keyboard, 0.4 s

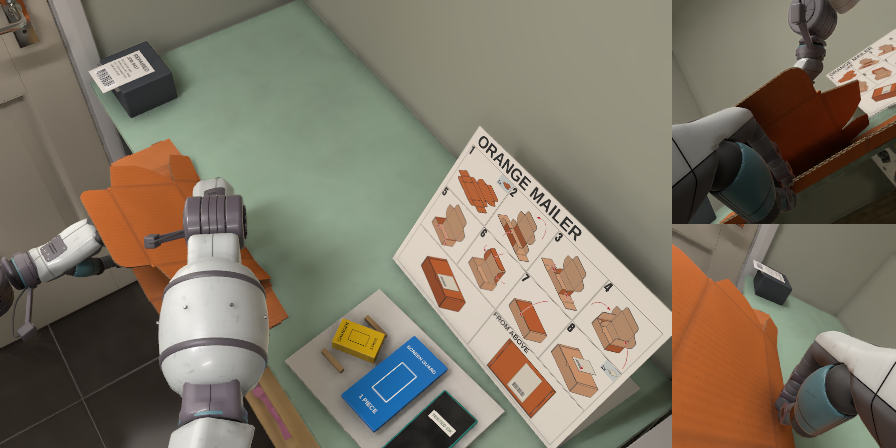R -213 1080 759, -1 100 8, -11 -8 99, 0, tips 17 56 151, 25 66 155, 6 66 153. L -365 1103 742, 63 65 42, -54 76 -37, 0, tips 21 -43 152, 30 -61 154, 6 -63 153. Base. Camera 1932, 0 81 58, 100 0 0

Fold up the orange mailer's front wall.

R> a3 f5 s2
